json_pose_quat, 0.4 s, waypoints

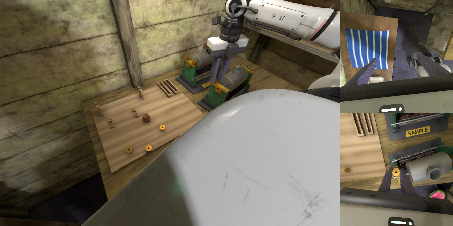R 323 -543 163, 0 0 -100, -52 -85 0, 24. L 466 398 295, 0 0 -100, 0 -100 0, 128. Base. Head -46 50. Camera 123 -56 526, 45 -46 -77, -72 -70 0
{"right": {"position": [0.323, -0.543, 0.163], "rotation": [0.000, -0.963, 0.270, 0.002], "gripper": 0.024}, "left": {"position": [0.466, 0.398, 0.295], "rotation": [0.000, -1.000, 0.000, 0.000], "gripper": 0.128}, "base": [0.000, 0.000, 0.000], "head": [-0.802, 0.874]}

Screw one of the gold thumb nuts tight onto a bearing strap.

{"right": {"position": [0.323, -0.543, 0.164], "rotation": [0.001, -0.753, 0.658, 0.002], "gripper": 0.018}}
